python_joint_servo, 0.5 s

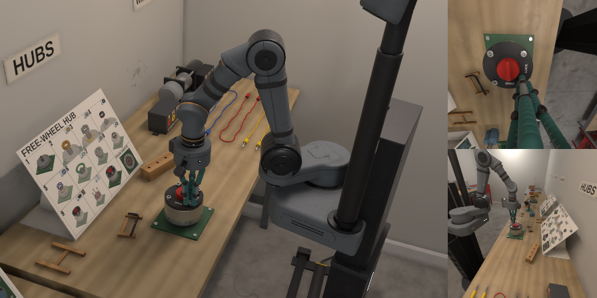R joints -54 28 7 137 -11 41 52, 365 228 112, 0 0 -100, -59 -80 0, 10. Torso joints 779. Base. Camera -206 1168 1013, 38 -75 -55, -87 -49 7
arm.servo_j([-0.943, 0.495, 0.129, 2.394, -0.189, 0.716, 0.901])
arm.gripper.move(0.010)
torso.move(0.779)
base.move(0.000, 0.000, 0.000)

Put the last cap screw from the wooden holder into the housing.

arm.servo_j([-1.104, 0.734, 0.175, 2.328, -0.198, 0.743, 1.917])
arm.gripper.move(0.003)
